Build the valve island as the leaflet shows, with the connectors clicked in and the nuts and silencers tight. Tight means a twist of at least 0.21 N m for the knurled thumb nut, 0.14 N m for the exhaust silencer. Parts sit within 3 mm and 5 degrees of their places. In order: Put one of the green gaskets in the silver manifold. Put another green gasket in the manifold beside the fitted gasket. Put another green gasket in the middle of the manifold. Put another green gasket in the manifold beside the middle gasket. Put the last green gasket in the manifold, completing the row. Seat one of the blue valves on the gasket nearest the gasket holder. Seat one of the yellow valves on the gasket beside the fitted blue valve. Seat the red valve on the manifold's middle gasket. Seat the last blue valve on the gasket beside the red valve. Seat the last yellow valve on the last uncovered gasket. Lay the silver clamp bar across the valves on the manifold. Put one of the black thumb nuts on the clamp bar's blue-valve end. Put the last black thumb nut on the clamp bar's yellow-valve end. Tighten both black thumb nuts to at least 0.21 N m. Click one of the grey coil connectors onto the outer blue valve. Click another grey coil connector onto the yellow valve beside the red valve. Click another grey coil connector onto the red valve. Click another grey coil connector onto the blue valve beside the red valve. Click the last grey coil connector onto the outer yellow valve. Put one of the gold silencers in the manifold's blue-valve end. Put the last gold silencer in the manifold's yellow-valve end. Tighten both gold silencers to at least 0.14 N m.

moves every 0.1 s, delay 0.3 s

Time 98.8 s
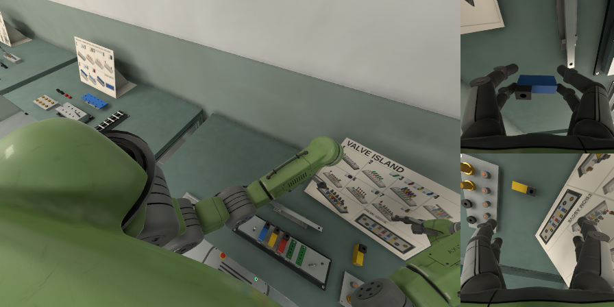C555 R639646271500600500523500597126t518426647i518574647m482574647r482426647e574607235 L563659329488599510430499429062t518539646i518461647m482459646r482541647e502619292

Lm500509499r500492499
Lr500491499
L499499500500500500500
Lm500509499
L499499499m500510499r500490499
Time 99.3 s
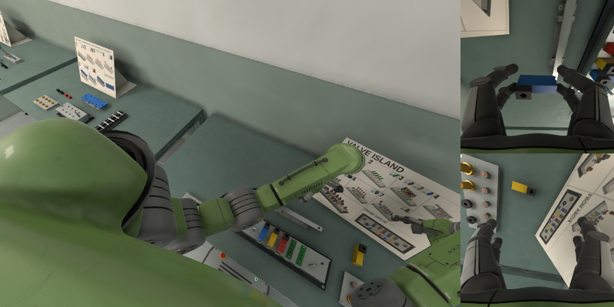C555 R639646271500600500523500597126t518426647i518574647m482574647r482426647e574607235 L567655321485599509448500415062t518539646i518461647m482459647r482541647e507614289

hold
B499499500
B497499500
Lm500511499r500489499 B495498500
B493497500
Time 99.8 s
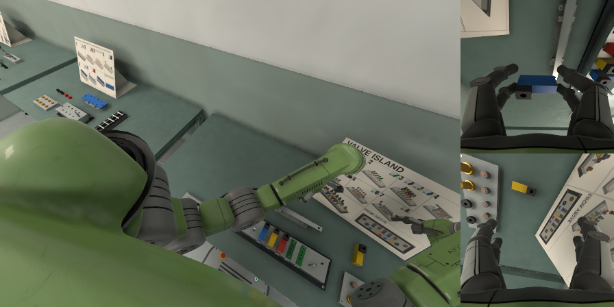C555 R639646271500600500523500597126t518426647i518574647m482574647r482426647e574607235 L567655321485598509448500415062t518539646i518461647m482459647r482541647e507614289

B492496500
Lr500489498 B492496500
Lr500488498 B491496500
Lm500512499 B491496500
B490496500
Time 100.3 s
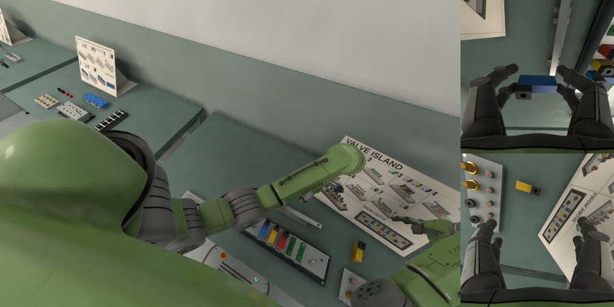C555 R639646271500600500523500597126t518426647i518574647m482574647r482426647e574607235 L568655321485598509448500415062t518539646i518461647m482459647r482541647e507614289

B490496500
Lm500513499 B490496500
Lr500488499 B491496500
B492497500
Lr500487499 B493497500
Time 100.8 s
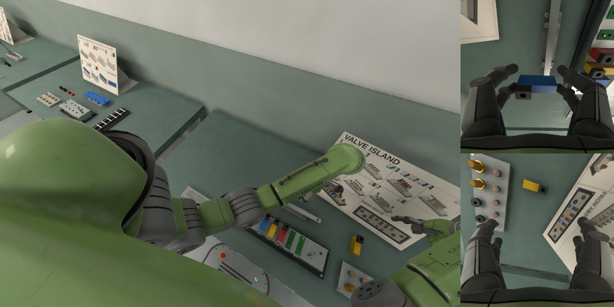C555 R639646271500600500523500597126t518426647i518574647m482574647r482426647e574607236 L567655321485598509448500415062t518539646i518461647m482459647r482540646e507614289

Lm500514498 B495497499
B496498500
B497499500
hold
Lm500514498r500486498
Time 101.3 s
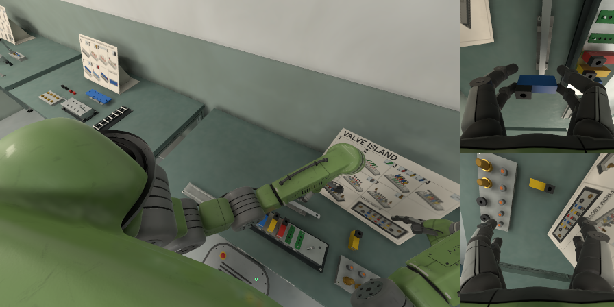C555 R639646271500600500523500597126t518426647i518574647m482574647r482426647e575607236 L568655322485598509448500415062t518539646i518461647m482459647r482541647e507614289

B498499500
Lr500485498 B496498500
B495498500
Lm500515498 B494498500
B493497500
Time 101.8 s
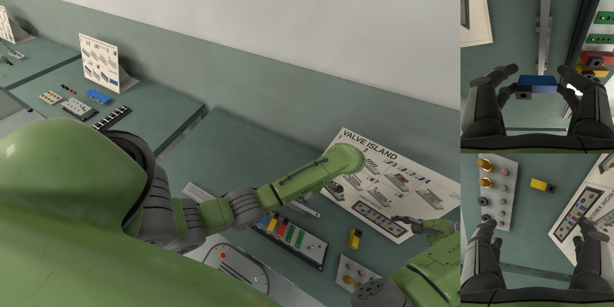C555 R639646271500600500523500597126t518426647i518574647m482574647r482426647e574607235 L567655321485599509448500415062t518539646i518461647m482460647r482541647e507614288

B491496500
Lr500484498 B491496500
B490496500
B490496500
B490495500
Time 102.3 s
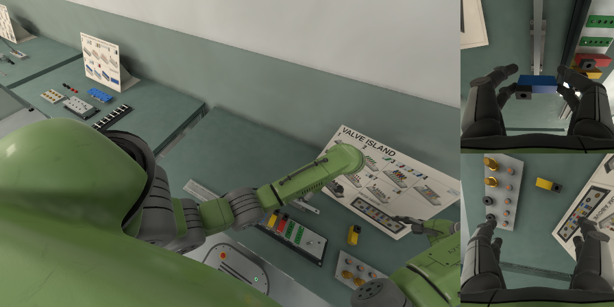C555 R639646271500600500523500597126t518426647i518574647m482574647r482426647e575607235 L567655321485598509448500415062t518539646i518461647m482460647r482541647e507614289

B491496500
Lm500516498r500483498 B492496500
Lm500516497 B492497499
B493497500
B494498500
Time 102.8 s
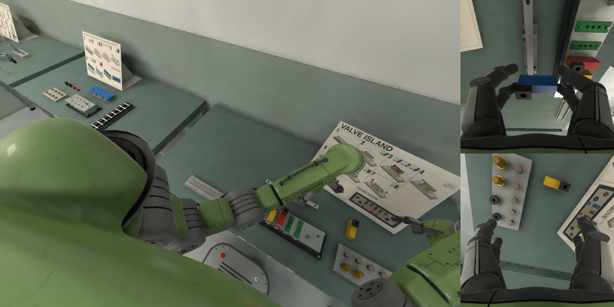C555 R639646271500600500523500597126t518426647i518574647m482574647r482426647e575607236 L567655321485598509448500415062t518539646i518461647m482460647r482541647e507614289

Lr500483497 B496498500
Lr500482497 B497498500
Lm500517497
hold
B498500500
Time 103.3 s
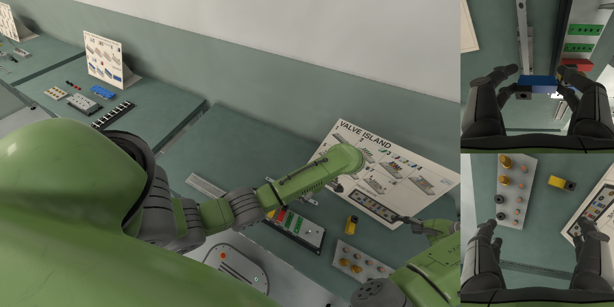C555 R639646271500600500523500597126t518426647i518574647m482574647r482426647e575607236 L568655322485598509448500415062t518539646i518461647m482460646r482540647e507614289

B496499500
B495498500
B494497499
Lm500518498 B492496499
Lr500481497 B491496500
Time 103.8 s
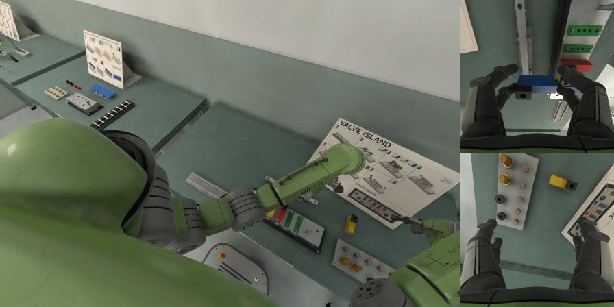C555 R639646270500600500523500597126t518426647i518574647m482574647r482426647e574607235 L567655321485598509448500415062t518539646i518461647m482460646r482540647e507614288

B491496500
B490496500
Lm500519497 B490496500
B490496500
B491496500
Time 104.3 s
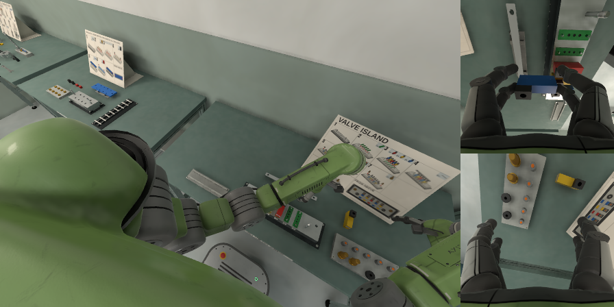C555 R639646271500600500523500597126t518426647i518574647m482574647r482426647e574607236 L567655321485598509448500415062t518539646i518461647m482459647r482540647e507614289

B492496500
B493496500
Lr500480497 B493497500
Lm500520497 B494498500
B496499500
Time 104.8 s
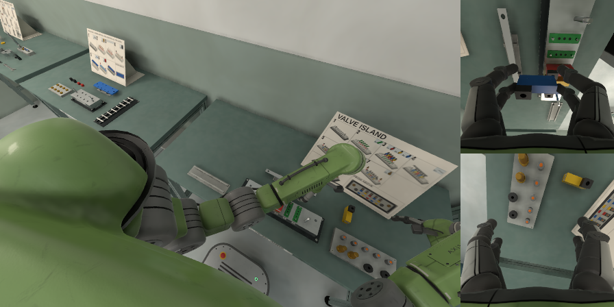C555 R639646271500600500523500597126t518426647i518574647m482574647r482426647e575607236 L568655321485598509448500415062t518539646i518461647m482459647r482540647e507614289

hold
B499499500
B499499500
Lm500521497 B497499500
B496498500
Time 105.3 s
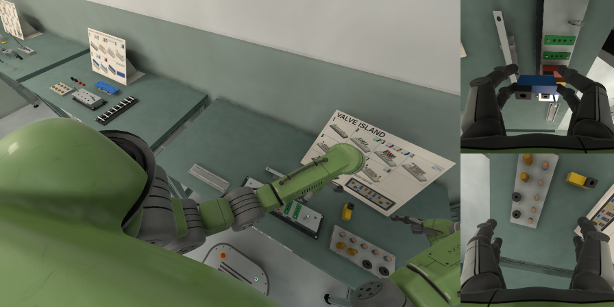C555 R639646271500600500523500597126t518426647i518574647m482574647r482426647e575607236 L568655322485598509448500415062t518539646i518461647m482459647r482540647e507614289

B494497500
Lr500479497 B493497500
B492497500
B492496500
B491496500
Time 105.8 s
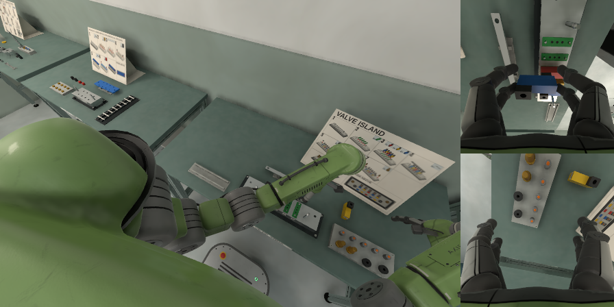C555 R639646270500600500523500597126t518426647i518574647m482574647r482426647e574607235 L567655321485598509448500415062t518539646i518461647m482460647r482540647e507614289

Lm500522497 B490496500
B490496500
Lm500522496 B490496500
B491496499
Lr500478496 B492496499
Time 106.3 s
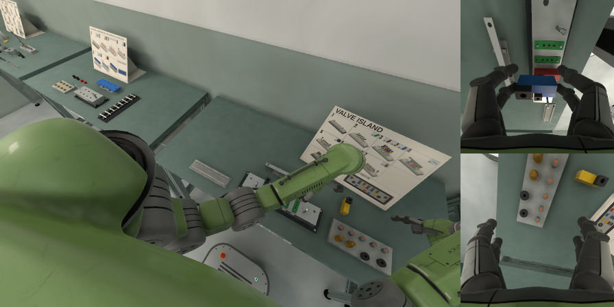C555 R639646271500600500523500597126t518426647i518574647m482574647r482426647e574607235 L567655321485598509448500415062t518539646i518461647m482460647r482540647e507614289

B493496500
B493497500
B494498500
hold
B498499500
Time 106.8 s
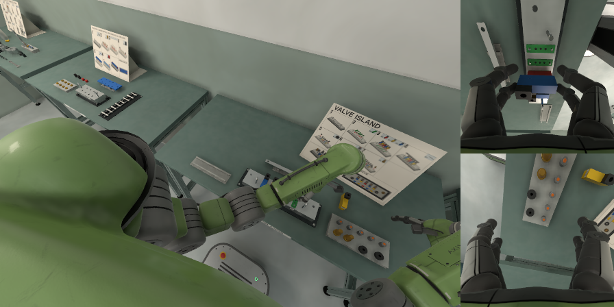C555 R639646271500600500523500597126t518426647i518574647m482574647r482426647e575607236 L568655321485598509448500415062t518539646i518461647m482460647r482540647e507614289

Lr500477496
hold
Lm500522496
hold
hold
